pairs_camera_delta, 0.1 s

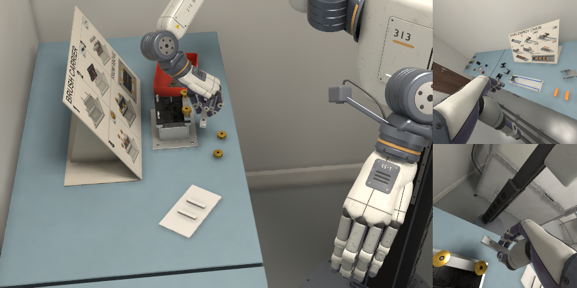R -27 -88 1640, 0 75 66, 100 5 -7, 11, tips 15 30 124, 24 56 125, 6 57 125, -9 40 58, -21 40 53. L 200 135 918, 1 75 67, 52 -57 63, 96, tips 15 12 123, 21 -106 124, 4 -106 125, -13 -107 122, -28 -104 102. Camera 1998, -1 -75 -66

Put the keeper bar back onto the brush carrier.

R: position x=-53 y=-31 z=+4 rotation rx=+0.2 ry=-3.1 rz=-3.3 grip=-11 thumb thumb_x=+2 thumb_y=+12 thumb_z=-4 index index_x=-1 index_y=-7 index_z=-2 middle middle_x=+0 middle_y=-6 middle_z=-2 ring ring_x=-1 ring_y=+1 ring_z=-2 little little_x=+0 little_y=+1 little_z=-1 | L: position x=-1 y=+0 z=+0 rotation rx=-0.1 ry=+0.0 rz=-0.1
